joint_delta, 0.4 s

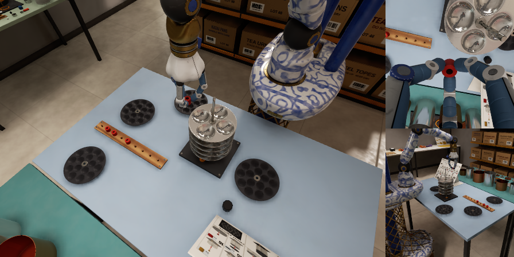R joints 30 19 8 94 -3 67 -95, 477 -186 1105, 0 0 -100, 29 96 0, 15, tips 0 -15 147, 13 8 147, -14 8 146. Torso joints 582. Base. Camera 798 46 1515, -48 -33 -82, -53 85 -3

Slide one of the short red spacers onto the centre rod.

R477405518603513499525485t500508496i489492493m510495495 B500500500
